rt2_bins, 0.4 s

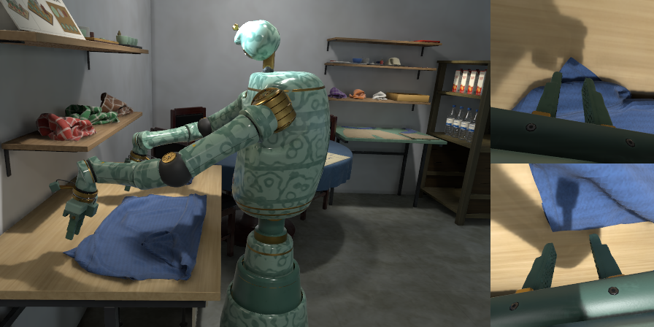R 592 -241 868, 32 5 -95, -19 98 -2, 44. L 633 225 874, 32 -1 -95, -9 -100 -2, 27. Base. Camera 173 1282 1397, -5 -96 -26, -100 4 5

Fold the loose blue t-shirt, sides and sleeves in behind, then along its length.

0 131 130 123 133 126 108 152 135 128 119 122 124 144 191 128 128 128
